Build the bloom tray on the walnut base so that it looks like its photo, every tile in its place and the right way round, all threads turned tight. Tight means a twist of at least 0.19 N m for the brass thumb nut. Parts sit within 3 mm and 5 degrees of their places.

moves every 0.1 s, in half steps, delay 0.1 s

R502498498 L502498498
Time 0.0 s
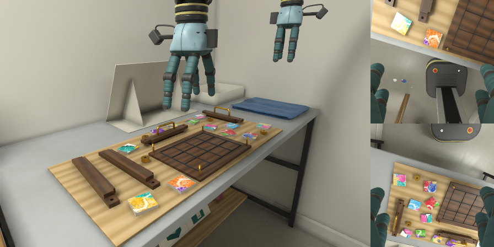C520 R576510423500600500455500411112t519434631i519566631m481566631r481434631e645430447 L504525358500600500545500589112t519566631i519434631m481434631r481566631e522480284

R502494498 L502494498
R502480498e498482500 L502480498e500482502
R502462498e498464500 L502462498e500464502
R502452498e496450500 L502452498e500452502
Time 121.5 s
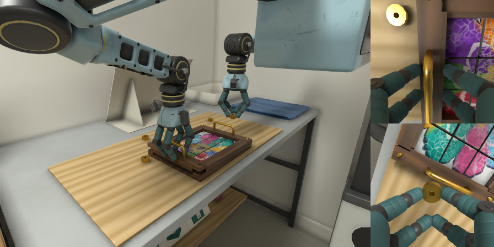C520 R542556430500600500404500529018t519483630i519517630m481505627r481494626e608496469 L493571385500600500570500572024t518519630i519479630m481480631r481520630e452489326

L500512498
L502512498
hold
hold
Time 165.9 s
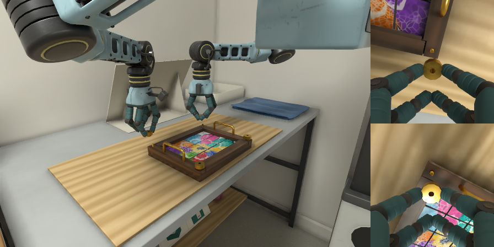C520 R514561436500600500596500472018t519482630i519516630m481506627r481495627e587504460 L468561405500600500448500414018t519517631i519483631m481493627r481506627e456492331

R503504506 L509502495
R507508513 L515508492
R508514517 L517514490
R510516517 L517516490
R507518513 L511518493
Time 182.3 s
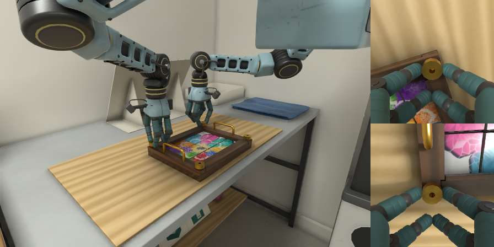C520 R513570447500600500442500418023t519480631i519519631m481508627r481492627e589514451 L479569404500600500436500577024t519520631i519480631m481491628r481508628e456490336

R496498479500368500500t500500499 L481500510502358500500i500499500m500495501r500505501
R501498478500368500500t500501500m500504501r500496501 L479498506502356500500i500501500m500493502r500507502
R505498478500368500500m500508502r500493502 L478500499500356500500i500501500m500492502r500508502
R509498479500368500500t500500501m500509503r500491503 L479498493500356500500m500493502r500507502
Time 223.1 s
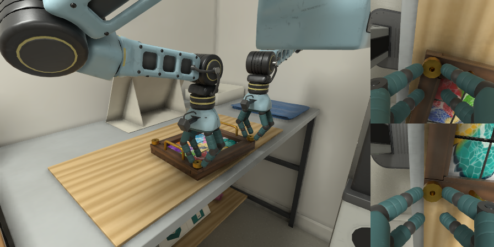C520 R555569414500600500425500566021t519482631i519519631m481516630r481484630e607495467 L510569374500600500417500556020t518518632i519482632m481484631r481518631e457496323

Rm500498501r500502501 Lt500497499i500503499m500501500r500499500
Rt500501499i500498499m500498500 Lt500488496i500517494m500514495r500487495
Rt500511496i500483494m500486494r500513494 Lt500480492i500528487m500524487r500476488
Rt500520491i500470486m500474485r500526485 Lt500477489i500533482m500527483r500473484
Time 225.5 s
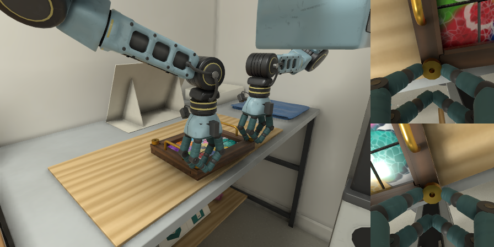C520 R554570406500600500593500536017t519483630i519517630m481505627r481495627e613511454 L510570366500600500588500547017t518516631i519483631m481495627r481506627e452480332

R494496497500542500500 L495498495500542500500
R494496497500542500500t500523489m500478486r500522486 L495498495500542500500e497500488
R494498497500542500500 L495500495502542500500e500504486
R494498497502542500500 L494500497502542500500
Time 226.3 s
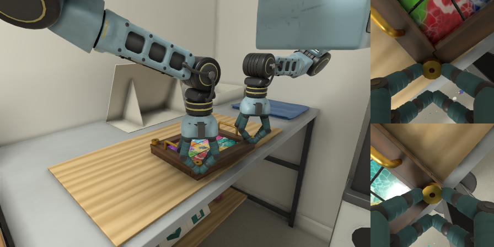C520 R552570406500600500599500487018t518483630i519517631m481505627r481495627e613515451 L508570365500600500600500499017t519516631i519483631m481495627r481506627e451481327

R498498498502520500500 L498500500500518500500
R498498498502516500500 L498498500500516500500
R498498498500514500500 L498498500502516500500
R498498498500514500500 L500500500502516502500i501524489r500490495
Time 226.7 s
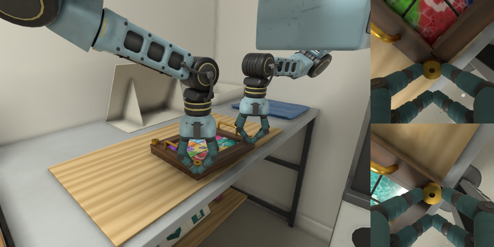C520 R551570406500600500597500477018t518483630i519517631m481505627r481495627e613515450 L507570365500600500600499490018t519517631i519483631m481495627r481506627e451480327

R498498498500514500500 L500500500500514502500e500502500
R498498498500514502500 L500498500500514500500
R498498498500512500500 L498498500500514500500
R500498498500512500500t501522490i499466480m500479486r500521486 L498500500500516500500t499484494i501524489m500510495e501504494
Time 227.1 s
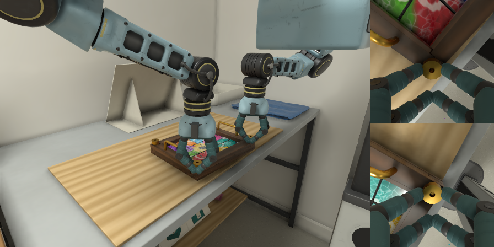C520 R551570406500600500595500468017t518484630i519517631m481505627r481495627e614516449 L507570365500600500598500481018t519517631i519483631m481495627r481506627e451480327

R500498500502514500500 L500500500500516500500i501524489
R500498500502514500500 L500500500500516500500i501524489e499506490
R498498500500514500500 L500498500502516500500i502524489
R500498500500514500500 L500498500500514500500i502524489
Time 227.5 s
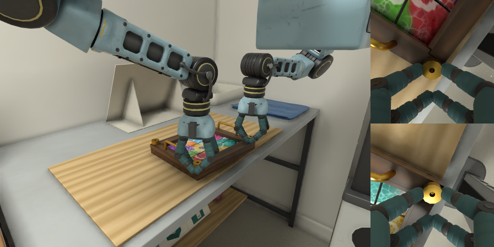C520 R550570406501600500592500460017t519484630i519517631m481505627r481495627e614516448 L506570365500600500596500472018t519517631i519483631m481495627r481506627e451480326

R500498500500514502500t500521491i499467481m500480487r500521487 L500500500500514500500i502524489
R500498500500516500500 L500500500500516500500i502524489
R502500498500496500500 L502500498500496500500i502524489
R502500498 Li502524489
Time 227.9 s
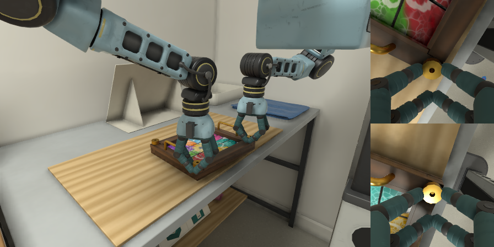C520 R550570406500600500589499455017t518484630i519517631m481505627r481495627e614517448 L506570365500600500594500467018t519517631i519482631m481495627r481506627e451480326

Li502524489
Li502524489
Li503524489
R500500500500506500500t500520491i499468482m500481488r500520488 Lt499485494i503524489
R500498500500516500500i499468482r500519488 Li503524489
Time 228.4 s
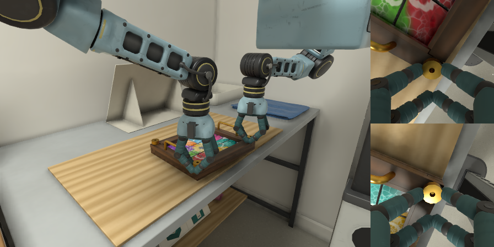C520 R550570406500600500591500458017t518484630i519517631m481505627r481495627e614517448 L506570365500600500596500471018t519516631i519483631m481495627r481506627e451480325

R498498500500526500500i499468482 Li503524489
R498498502500532500500i499468482 Li503524489
R498498502502532500500t501519492i499468483r500519489 Li503524489
R498498502502532500500i499468483e496498504 Li503524489
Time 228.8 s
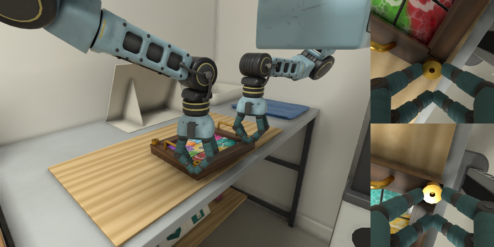C520 R550570406501600499584499445017t518484630i519517631m481505627r481495627e614518447 L506570365500600500596500471018t519517631i519483631m481495627r481506627e451480325

R498498502500528500500i498468483 Li503524489
R498498502500524500500i498469483m500482489 Li503524489
R500500500500518500500i498469483 Li503524489
R500500500500514500500i498469483r500518489 Li504524489
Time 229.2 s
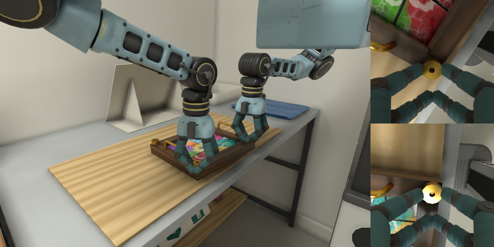C520 R549570407501600500574499433017t518484630i519517631m481505627r481495627e614517447 L506570365500600500596500471018t519517631i519483631m481495627r481506627e451480325

R500498500500512500500i498469483 Li504524489
R502500498500500500500i498469483 L502500498500500500500i504524489
R502500498i498469483 Li504524489
Ri498469483 Li504524489
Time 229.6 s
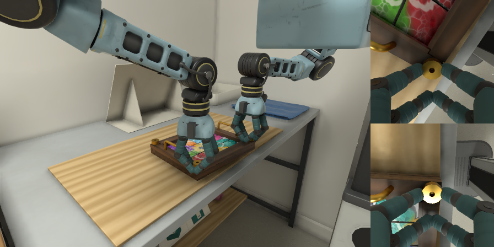C520 R549570407501600500571499430017t518484630i519517631m481505627r481494627e614518447 L506570365500600500596500471018t519517631i519483631m481495627r481506627e451480325

Ri498469483 Li504524489
Ri497469483 Li504524489
Rt501516493i498473486m500485491r500516491 Lt499487495i503521491m500509495r500491495
R502498498500496500500t501507498i499488496m500493497r500507497 L502498500500496500500t500494498i502509497m500504498r500496498
R502498496502490502500t500499500i500501500m500501500r500499500 L502498500500490500500t500501500i500499500m500499500r500501500
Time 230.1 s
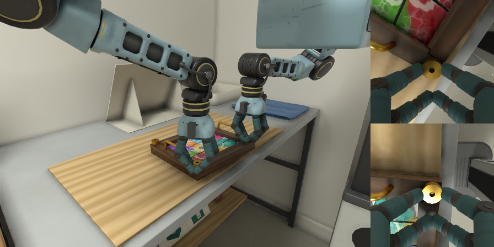C520 R549570407501600500573499432017t518484630i519517631m481505627r481494627e614517447 L507570365500600500596500472018t519517631i519482631m481495627r481507627e451480325

R502498496502486502500t500497500i500503500m500503500r500497500 L502498500500486500500t500503500i500497500m500497500r500503500
R502498496500486502500t500501500i500500499m500500499r500500499 L502498498500486502500t500501500i500500499m500499500r500500499
R502484498500488500500t500499500i500501500m500501500r500499500 L502484498500488502500t500501500i500498500m500498500r500501500
R502466500t500494500i500506500m500510501r500490501e490490515 L498468498502492500500t500506500i500494500m500490501r500509501
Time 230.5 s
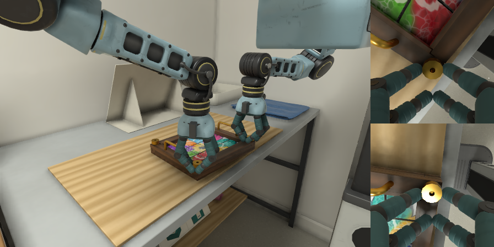C520 R549569406500600500579500438022t518481631i519519631m481507627r481492627e614517448 L507569365500600500598500480023t519519631i519480631m481493627r481509627e451481325

R501440510500498500500t501482500i500517500m500521503r500479503e482478532 L474452499502476500500t499517499i500485500m500478503r500521503
R499420524t501487500i500513500m500522503r500479503e476458552 L442444497500454500500t499513500i500488500m500478503r500521503
R499420562500504500500m500516502r500484502e497438562 L414446496500422500500m500484502r500516502
R500434601t500499500m500509501r500491501 L398454494500396500500t500501500m500491501
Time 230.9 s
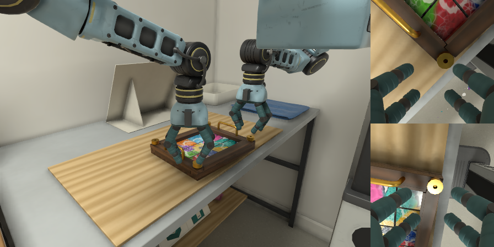C520 R549557411499600500579501439049t518467631i519532631m481528630r481472630e611511455 L499560365500600500600500504049t519533631i519468631m481472631r481528631e450475314

R511454630500508498500m500505501 L394464494500380500500
R519468643500508498500 L394468496498374500500r500502500
R523476646500510500500 L398468496498372500500
R519480647500510500500 L400468496500374502500m500499500e514478447
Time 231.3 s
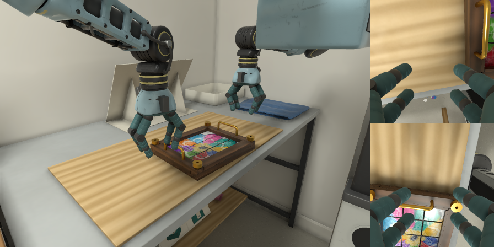C520 R551551434500600499576500435050t518467631i519533631m481532631r481468631e622495462 L480554364501600500571499571050t519533631i519467631m481468631r481532631e453471298

R516482641502508500500r500499500 L402470495500382502500
R511482630502508500500 L404472495500392502500
R509484610 L412474496500408502500
R509486592502504500500 L422476495500426502500
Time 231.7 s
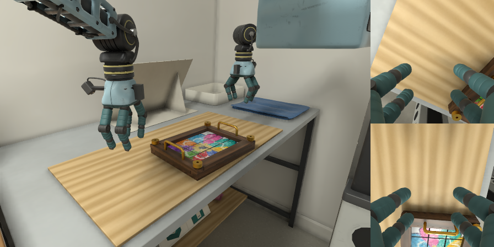C520 R553548455500600499573500432050t518467631i519533631m481533631r481467631e628487464 L465550364501600500517500599050t519533631i519467631m481467631r481532631e455469293

R508490567 L438480495500448502500
R507494547502502500500 L454486497500466500500
R503496527 L474490497500482500500
hold
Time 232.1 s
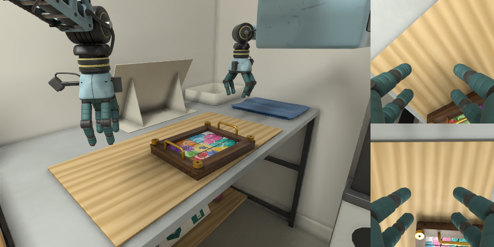C520 R554546467500600500572500431050t518467631i519533631m481533631r481467631e630483464 L454547363501600500485500599050t519533631i519467631m481467631r481532631e456468290

R502498502
hold
hold
L502500500
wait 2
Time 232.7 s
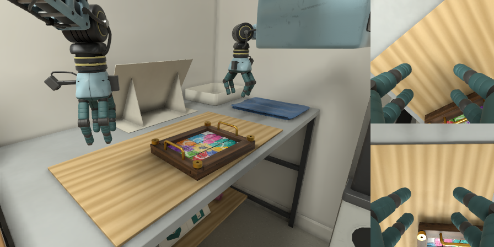C520 R554546468500600500572500431050t518467631i519533631m481533631r481467631e630483464 L453546363500600500484500599050t519533631i519467631m481467631r481532631e456468290

hold
hold
hold
hold
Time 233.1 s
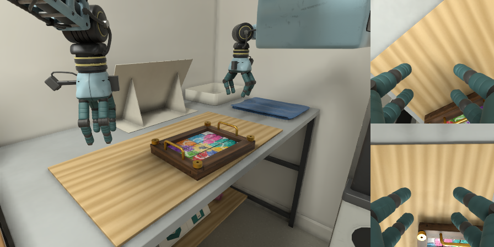C520 R554546468500600500572500431050t518467631i519533631m481533631r481467631e630483464 L453546363500600500484500599050t519533631i519467631m481467631r481532631e456468290

hold
hold
hold
hold
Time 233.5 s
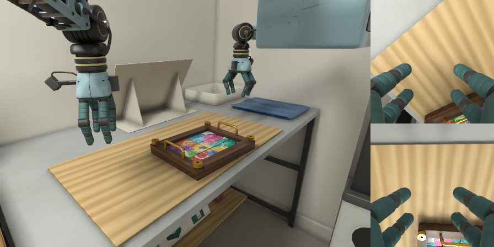C520 R554546468500600500572500431050t518467631i519533631m481533631r481467631e630483464 L453546363500600500484500599050t519533631i519467631m481467631r481532631e456468290

done
